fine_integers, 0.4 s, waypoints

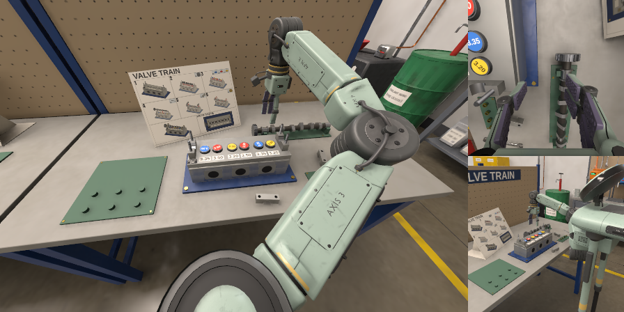R 754 -212 152, -1 1 -100, 100 0 -1, 62. Base. Head -7 45. Camera 237 -10 460, 70 -9 -70, -12 -99 0
75376,-21241,15172,-22119,-22180,0,6235,0,0,0,-1218,7812

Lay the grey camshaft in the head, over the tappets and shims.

80973,-32652,9813,-22101,-22347,1,6235,-5,-5,0,-1207,7806
